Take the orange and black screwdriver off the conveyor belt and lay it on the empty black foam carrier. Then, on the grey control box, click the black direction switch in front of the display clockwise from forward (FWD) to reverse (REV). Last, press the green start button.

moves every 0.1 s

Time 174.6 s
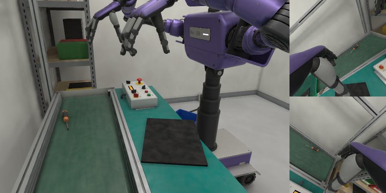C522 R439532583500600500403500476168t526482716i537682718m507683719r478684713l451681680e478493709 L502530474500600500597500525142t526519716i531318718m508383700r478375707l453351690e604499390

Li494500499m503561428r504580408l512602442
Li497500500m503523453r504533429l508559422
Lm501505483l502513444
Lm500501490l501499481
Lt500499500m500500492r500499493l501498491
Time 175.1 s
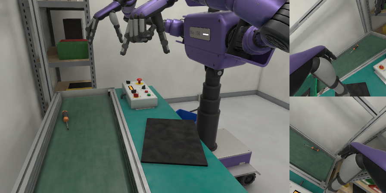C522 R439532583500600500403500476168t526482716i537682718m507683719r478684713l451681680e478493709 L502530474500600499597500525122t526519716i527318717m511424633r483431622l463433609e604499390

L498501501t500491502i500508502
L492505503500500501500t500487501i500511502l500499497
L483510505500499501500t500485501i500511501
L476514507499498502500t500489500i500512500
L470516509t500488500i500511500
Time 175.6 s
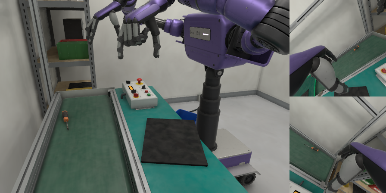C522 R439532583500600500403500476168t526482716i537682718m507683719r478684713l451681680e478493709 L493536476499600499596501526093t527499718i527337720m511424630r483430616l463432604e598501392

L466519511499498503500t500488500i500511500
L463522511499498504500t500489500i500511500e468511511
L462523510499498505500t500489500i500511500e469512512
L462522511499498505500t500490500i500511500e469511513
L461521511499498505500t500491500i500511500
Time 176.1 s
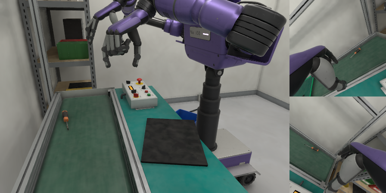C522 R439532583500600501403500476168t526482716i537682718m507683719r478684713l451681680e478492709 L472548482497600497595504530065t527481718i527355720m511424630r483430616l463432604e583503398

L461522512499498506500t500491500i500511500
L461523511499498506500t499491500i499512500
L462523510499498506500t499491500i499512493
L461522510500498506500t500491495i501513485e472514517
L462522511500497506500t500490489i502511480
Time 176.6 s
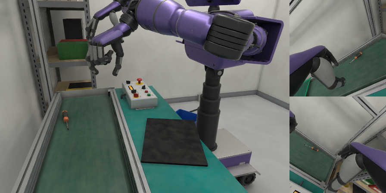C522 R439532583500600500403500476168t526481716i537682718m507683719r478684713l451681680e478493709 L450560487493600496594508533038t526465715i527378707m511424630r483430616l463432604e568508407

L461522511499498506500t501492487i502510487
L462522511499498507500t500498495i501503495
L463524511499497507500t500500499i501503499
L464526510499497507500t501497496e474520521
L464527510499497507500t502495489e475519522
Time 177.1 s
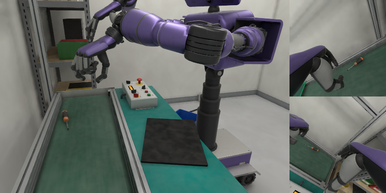C522 R439532583500600500403500476168t526482716i537682718m507683719r478684713l451681680e478493709 L429574493487599493592514537027t528458703i530385698m511424630r483430616l463432604e554515417

L465528510499498507500t502495491e476521523
L466528510499498506500t501497495e477523523
L467530509499499505500t500497499e478524523
L467533509499499505500e479525524
L468533508t500497500e481527524
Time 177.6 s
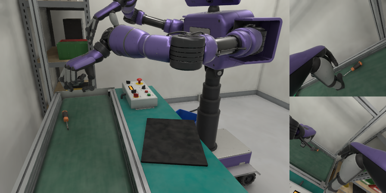C522 R439532583500600500403500476168t526482716i537682718m507683719r478684713l451681680e478493709 L410591498485598491590517539022t528453696i530385698m511424630r483430616l463432604e543523429

L470532508500499506500t501497500e482526524
L472534508t501499500i500503500r500500499e483526524
L472536508499499506500t500499500i499501500
L475533507
L479529506499499505500
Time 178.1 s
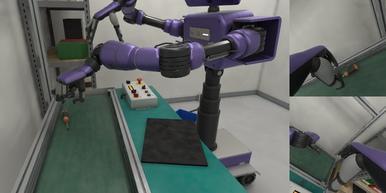C522 R439532583500600501403500476168t526482716i537682718m507683719r478684713l451681680e478493709 L395610502482598490589520540019t529451696i529386698m511424630r483430616l463432604e534533441

L484523504
L488518504500499505500e492517517
L493510501
L498502501
hold
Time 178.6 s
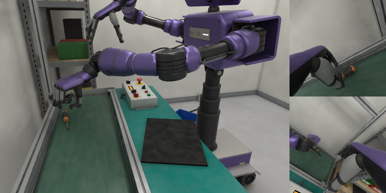C522 R439532583500600500403500476168t526482716i537682718m507683719r478684713l451681680e478493709 L390617503479597489588524541019t529450696i529386698m511424630r483430616l463432604e532538446

hold
hold
hold
hold
hold
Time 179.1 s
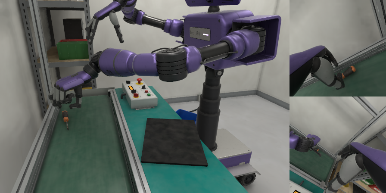C522 R439532583500600500403500475168t526481716i537682718m507683719r478684713l451681680e478493709 L390617503478597490588524541019t529450696i529386698m511424630r483430616l463432604e532538446

L502497501
hold
hold
hold
L499506501501500498500
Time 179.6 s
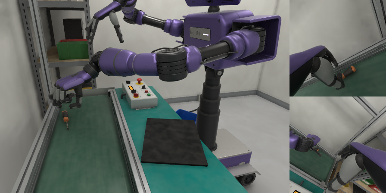C522 R439532583500600500403500476168t526482716i537682718m507683719r478684713l451681680e478493709 L390617503478597490588524541019t529450696i529386698m511424630r483430616l463432604e532538446

L497514502502500495500
L495523502503500494500
L496526502502500496500
L499525501501500499500e495516516
L501520500t501496500i501505500
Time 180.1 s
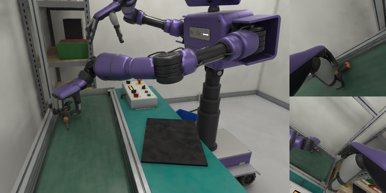C522 R439532583500600501403500476168t526482716i537682718m507683719r478684713l451681680e478493709 L388630504488599493590514542019t529450696i529386698m511424630r483430616l463432604e530543452

L501514500t501495500
L502512500t500496500i500506500
L501507500t500497500i500505500
Li500501500
Lt500498500m500499501
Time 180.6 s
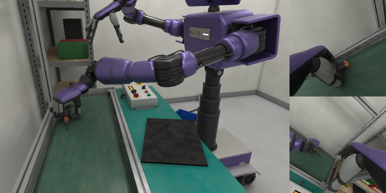C522 R439532583500600500403500476168t526481716i537682718m507683719r478684713l451681680e478493709 L388634504486599493589516542011t529445696i530391699m511424629r483430616l463432604e530546452

Lt500500499i501504498m500499500l500500499
Lt500495498i501510496m500500495r500499496l501499496
Lm500501494r500500495l501499495
Lt501494498i501507498m500500494r500500495l502499496
Lt501493498m500500494r500500495l501499496
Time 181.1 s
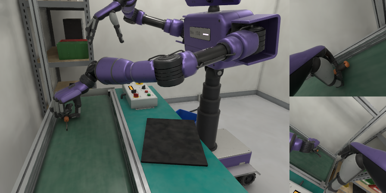C522 R439532583500600500403500476168t526481716i537682718m507683719r478684713l451681680e478493709 L388634504486599493589516542009t530444695i530394698m511424622r483430610l463431599e530546452

L502498500t501492498i501507498m500500494r500499495l501499496
L502493500i501508497m500500495r500499495l500499496
L501487500t501492498i502509497m500500495r499499495l500499496
L501480500t501491497i502510496m500500495r499499495l500499496
L502475500t501490497m500499495r499499495l500499496e495491506
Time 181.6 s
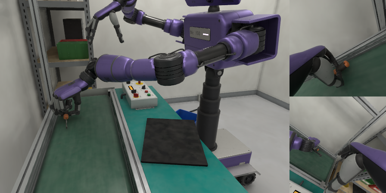C522 R439532583500600500403500476168t526481716i537682718m507683719r478684713l451681680e478493709 L388628504485599493589516542008t530444695i531394698m511424613r483429602l462428592e530544451

L506469499t501488496i502512495m500498497r500498497l500499497e498488501
L511466497t501487496i502513495m500498498r500498498l500499498e500487497
L516467495t501485495i502515494m500498499r500497498l500499499e503490493
L520473493t501484494i502516493m500499499e504491491
L519480492r499498499
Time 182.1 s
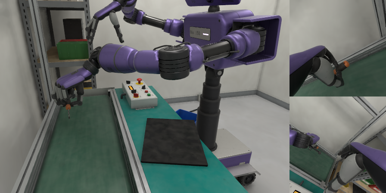C522 R439532583500600500403500475168t526482716i537682718m507683719r478684713l451681680e478492709 L395612501483598493589518542009t529443695i530395698m511421610r483426598l461427589e534536443

L517486493
L510493497
hold
L501500501
L501499501500500498500
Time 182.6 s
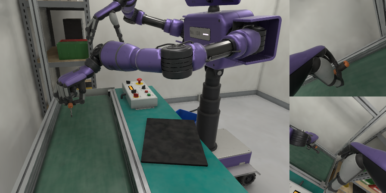C522 R439532583500600500403500476168t526482716i537682718m507683719r478684713l451681680e478493709 L398610500486599493589516542009t529443695i530395698m511421610r482425598l461427589e536534439

hold
hold
L509497498500502500500
L517495495500504500500
L526492491500505501500
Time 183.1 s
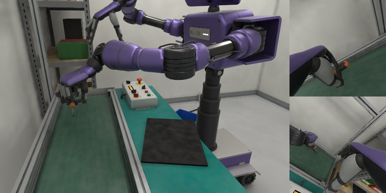C522 R439532583500600500403500475168t526481716i537682718m507683719r478684713l451681680e478493709 L403609499485599493591516539009t529443695i530395698m511421610r482425598l461427589e538533436

L534491488500507500500e521500473
L542491486501509499500e528496466
L547489483501510498500
L551488481501511497500
L552488481501512497500
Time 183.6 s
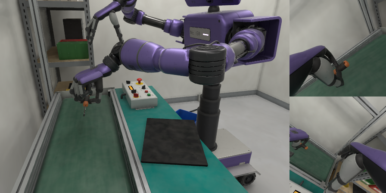C522 R439532583500600500403500475168t526481716i537682718m507683719r478684713l451681680e478493709 L426603490482598495596519522009t529443695i530395698m511421610r482425598l461427589e557531414

L553489481501512496500e543495467
L553490482501512496500e543492470
L553489482501512496500e545491472
L554492481501511496500e548495474
L553491481501511497500e551495476
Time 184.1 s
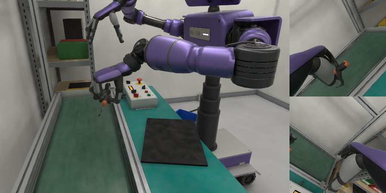C522 R439532583500600500403500475168t526482716i537682718m507683719r478684713l451681680e478493709 L453598481481598499598519501009t529443695i530395698m511421610r482425598l461427589e586528395

L554492481501512496500e550495480
L554494481501512496500e552494482
L553495481501512497500e554496485
L554497481501511497500e553497489
L554497481501511497500e553497492
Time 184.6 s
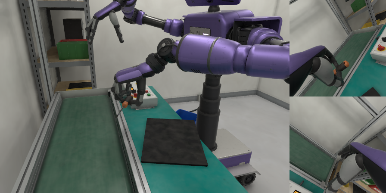C522 R439532583500600500403500475168t526481716i537682718m507683719r478684713l451681680e478493709 L482595471482598502596518479009t529443695i530395698m511421610r482425598l461427589e620525384

L554499481501512497500e553497495
L554500481501512497500
L554501481502511497500
L554501481502511497500
L554502481501511496500
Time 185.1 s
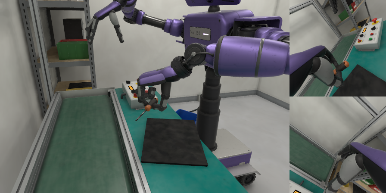C522 R439532583500600501403500475168t526481716i537682718m507683719r478684713l451681680e478493709 L510596461483598506589518458009t529443695i530395698m511421610r482425598l461427589e657523384

L553503481501511496500
L550508482501512496500
L547516483501511497500e527501507
L538529486501507496500e515504504
L528539489501502496500
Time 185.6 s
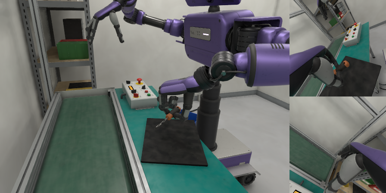C522 R440532583500600500403500475168t526481716i537682718m507683719r478684713l451681680e478493709 L533605453485598509580517443009t529443695i530395698m511421610r482425598l461427589e685523391

L518541493
L513535496
L509525498
L506518499t502485495i503516493
L503513499
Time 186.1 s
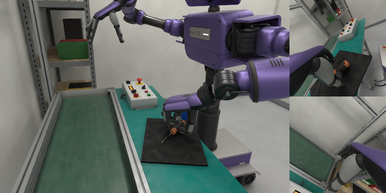C522 R439532583500600500403500476168t526481716i537682718m507683719r478684713l451681680e478493709 L538621451487599509581516444009t530443695i530395698m511421610r482425598l461427589e686522392

L502510500
L502505500
hold
hold
Lt501492498i501508497
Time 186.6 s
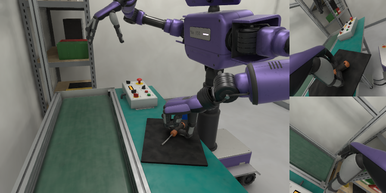C522 R439532583500600500403500476168t526481716i537682718m507683719r478684713l451681680e478493709 L538623451487599509581515444009t530443695i530395698m511421610r482425598l461427589e686522392

Lt501500500i500501500l500500501
Lt500502500i500499500l500500501
Lt500502500i500498500l501500500
Lt500503500i500497499l501500500
Lt499507500i499492499m500501505r500501503l501501502
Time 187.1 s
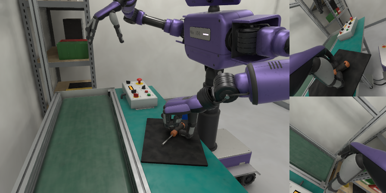C522 R439532583500600500403500476168t526481716i537682718m507683719r478684713l451681680e478493709 L538623451488599509581515444015t530447695i530391698m511421610r482425598l461427590e686522392

Lm500502512r500500506l502505505
Lt500502500m500503513r500502506l501502505
Lm500500510r501506507l502504506
Lm500500507r500504507l501501508
Lm500500505r500502506
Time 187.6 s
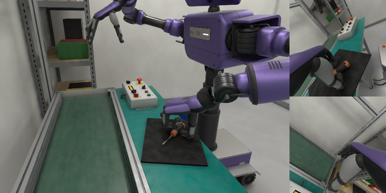C522 R439532583500600500403500476168t526481716i537682718m507683719r478684713l451681680e478493709 L538623451488599509581515444021t529451695i529384698m511424627r483431610l462432600e686522391

Li500501500r500500504l501499505
Lr500500503l501500503
Lm499500501r500499503
hold
hold
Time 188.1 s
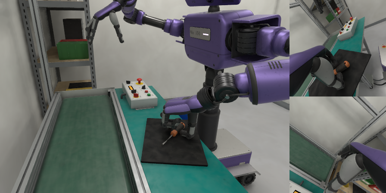C522 R439532583500600500403500476168t526481716i537682718m507683719r478684713l451681680e478493709 L538623451488599509581515444020t529451695i529385698m511424629r483430615l463432604e686522391

Lm500499501
Lr500500501
L500500500
hold
L501500500
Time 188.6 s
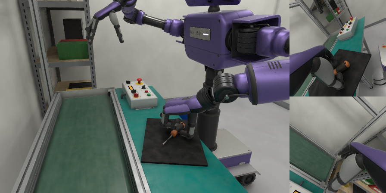C522 R439532583500600500403500476168t526481716i537682718m507683719r478684713l451681680e478493709 L538623451488599509581515444020t529451695i529385698m511424630r483430616l463432604e685522391

hold
hold
L501491500
L501482500
L501472500
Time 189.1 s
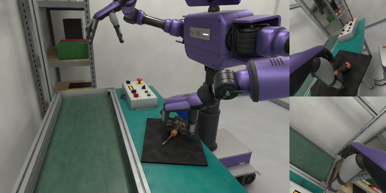C522 R439532583500600501403500475168t526481716i537682718m507683719r478684713l451681680e478493709 L538618451487599509581515444020t529451695i529385698m511424630r483430616l463432604e687522392

L501465501
L499457504e490504496
L498452509e486505494
L494453520e475503490
L490458532e463501485
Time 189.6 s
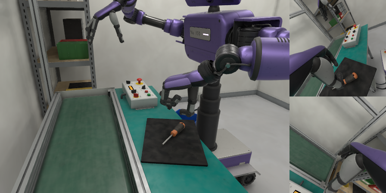C522 R439532583500600501403500475168t526481716i537682718m507683719r478684713l451681680e478493709 L536595456487599508581516444020t529451695i529385698m511424630r483430616l463432604e689522393

L487471543499500497500
L484482550498499497500
L483491554499500498500
L483495555499500499500t500495500i500504500
L483497555500500499500i501505500
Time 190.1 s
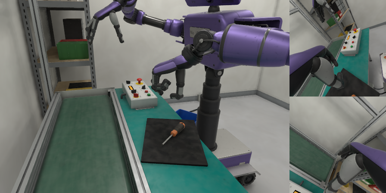C522 R439532583500600500403500476168t526481716i537682718m507683719r478684713l451681680e478493709 L528589483493600505584508446017t529448695i529386698m511424630r483430616l463432604e660522385

L483497556500501500500t500496500i501505500e419500492
L484497554500501500500t500497500i500504500e420497497
L485496552499500500500t500502500i500501499e419497502
L486497551t500498499i500505498m500500498r500499498l500500498e420499509
L485497551500501501500t500502500i500501500m500499500r500499500l501500500e423500513
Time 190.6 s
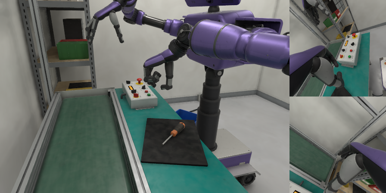C522 R439532583500600501403500476168t526482716i537682718m507683719r478684713l451681680e478493709 L519588510496600502585504447011t530445695i530392697m511424629r483429615l463432603e619520385

L486498550500501500500t500497499i500504499m500500498r500500498l500500498e424499519
L485498550500500500500t500500501i500499501m500500501r500500501l500500501e425498524
L485499551500500499500t500497500i500503499m500500499r500500499l500500499e426499529
L486501550499500499500t500500501i500499501m500500502r500500501l501500501e430502531
L485502549499500499500e434501536
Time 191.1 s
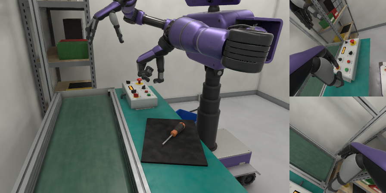C522 R439532583500600501403500476168t526482716i537682718m507683719r478684713l451681680e478493709 L511588535501600500585499448010t530444696i530392698m511424629r483430615l463432604e580517399

L486505551500500500500e441504536
L485507552e446507539
L485511551501500502500e451511540
L486514549
L488514543
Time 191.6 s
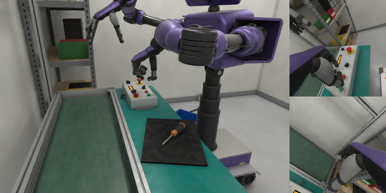C522 R439532583500600501403500476168t526481716i537682718m507683719r478684713l451681680e478492709 L503593562502600499586497448011t530445696i530391698m511424630r483430615l463432604e549517422

L491513536
L493511527502499503500
L496509519e490512512
L499505510e498508502
Le503508496
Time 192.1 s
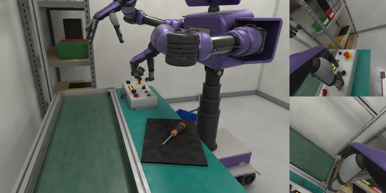C522 R439532583500600501403500476168t526482716i537682718m507683719r478684713l451681680e478493709 L500598573501600499586499449011t530445696i530391698m511424630r483430615l463432604e539521434

hold
hold
hold
hold
L501505500
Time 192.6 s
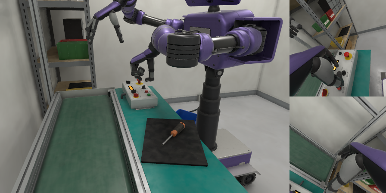C522 R439532583500600500403500475168t526482716i537682718m507683719r478684713l451681680e478493709 L500598572500600500586500449011t530445696i530391698m511424630r483430615l463432604e540522433

L501511500
L501518500499501499500
L501520500
L501518500500500500500
L501514500t500496500i500505500
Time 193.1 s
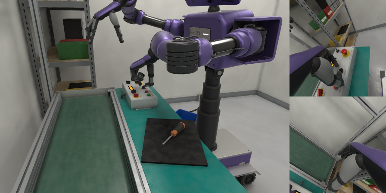C522 R439532583500600500403500476168t526481716i537682718m507683719r478684713l451681680e478493709 L500607572501600499586499449011t530444696i530391699m511424630r483430615l463432604e540528433

L501511500t500495500i500506500
L502509501i501506500
L501505501t500498500i501506500
Lt500498500i501506500
Lt500498500i500501499
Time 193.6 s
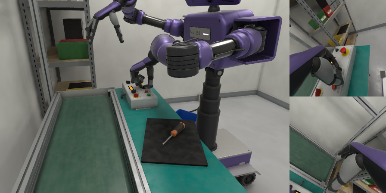C522 R439532583500600500403500476168t526481716i537682718m507683719r478684713l451681680e478492709 L499610572501600500586499449001t530438696i531398700m511424630r483430615l463432604e540531433

L502500500t500497500
Lt499497500
Lt500497500
L501500501500501500500t500501500i500502499
L501500501500507500500t500498499i500506497m500500498r500500498l500500499e505498493
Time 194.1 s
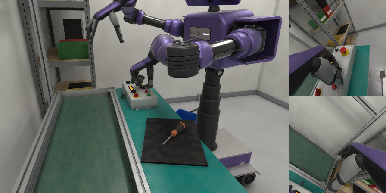C522 R439532583500600500403500476168t526481716i537682718m507683719r478684713l451681680e478493709 L500611572501600500585499447000t530436695i531397699m511424630r483430615l463432604e540531433

L501500501500514500500t500494497i501510495m500501494r500500495l500500495
L501500501500521500500t501491496i502512494r500500495l501499495
L502500500501526500500t501491497m500500494r500500495l501499496
L502499500502527500500m500500494r499499495l501499496e511485487
L502499500502526499500i502512495m500500494r499499495l501499496
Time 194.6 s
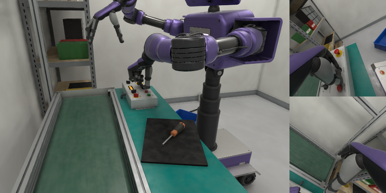C522 R439532583500600500403500475168t526481716i537682718m507683719r478684713l451681680e478493709 L499611573500600498554498416000t529435695i531397698m511424620r483429607l463430596e544524428

L502499500502524499500m500500495r500499495l501499496
L502499500502524500500m500500495r500499495l500499496
L501499499502523500500m500500495r500499495l500499496
L501499500501523500500m500499496r499499496l500499497e495523507
L501499500500524499500m500498497r499498497l500498498e492540512
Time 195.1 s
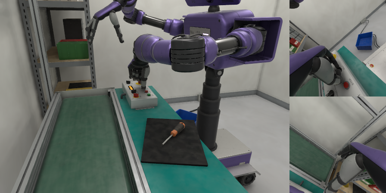C522 R439532583500600500403500476168t526481716i537682718m507683719r478684713l451681680e478493709 L499611573500600500509500400000t529435695i530397699m511424612r483428600l462428590e543525428

L502499501500527499500e488543519
L502500501500529499500t501493497m500498498r500497499l500499499
L502500501499529499500
L502499501498528499500r499498499
L502499501498524499500t501497499i501506497r499500500
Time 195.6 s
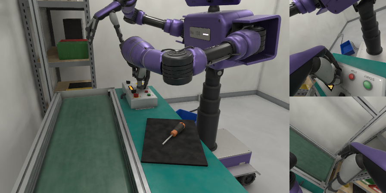C522 R439532583500600500403500476168t526481716i537682718m507683719r478684713l451681680e478493709 L500611574500600502456502410000t529434695i530397699m511421610r482425598l461427589e537539439

L502499501498518500500t501500500i500499500m500501501r500501500e483502527
L502499500498510500500t501502500i500498500
Lt500503500i499497500
L501500501498500500500t500504500i499495500
hold
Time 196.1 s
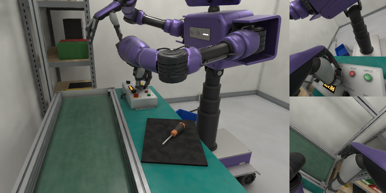C522 R439532583500600501403500475168t526481716i537682718m507683719r478684713l451681680e478493709 L500611574501600500444501417005t529439695i530393699m511422610r483426598l461427589e533539446

Lt500503500m500501503r500501503l501501502
L501496500
L501490500m500500502l500501502
L501483500i500501499m500501507r500501503l500502506
L501477500t500501500m500500511r500501503l500501506
